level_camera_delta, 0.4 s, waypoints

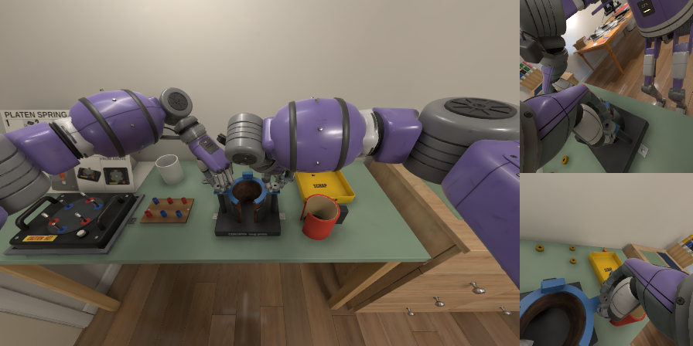R 44 351 338, 0 100 0, 74 0 67, 19, tips 15 29 124, 24 63 125, 6 63 125, -10 40 65. L -117 351 338, 0 100 0, -87 0 50, 18, tips 15 -30 124, 24 -63 125, 6 -63 125, -10 -40 65. Base. Head 0 42. Camera 1303, 0 67 74, 100 0 0

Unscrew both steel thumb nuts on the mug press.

R500501501499418500483t503532487i498484494m499485493r500500495 L500501501500418500484t502478492i498513496m500510496r500500496 B500500500
